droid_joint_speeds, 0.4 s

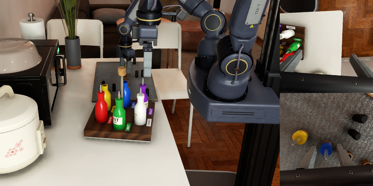R joints 19 48 -10 93 -20 32 -47, 465 -378 778, 0 1 -100, -61 79 0, 46. L joints 0 -2 -16 99 -20 78 -12, 349 382 1110, 0 0 -100, 0 100 0, 110. Torso joints 529. Base. Camera 348 1308 1474, 2 -90 -44, -100 -3 2

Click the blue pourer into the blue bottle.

[0.00, 0.01, 0.00, 0.00, 0.00, 0.01, 0.00, 1.00, 0.00, 0.00, 0.00, 0.00, 0.00, 0.00, 0.00, 0.00, 0.000, 0.000, 0.000, 0.000]
